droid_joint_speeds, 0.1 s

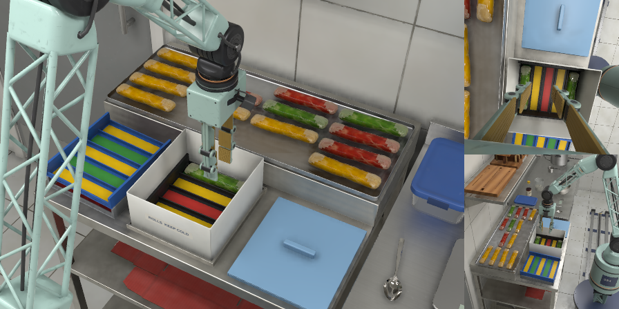R joints 94 16 121 0 43 -94, -10 -575 160, 0 0 -100, 0 100 0, 56. Torso joints 15. Base. Camera -560 349 1209, 35 -63 -69, -88 -48 0

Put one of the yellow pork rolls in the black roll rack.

[0.30, 0.21, -0.32, 0.03, 0.10, -0.28, 0.70, 0.000, 0.000, 0.000, 0.00]
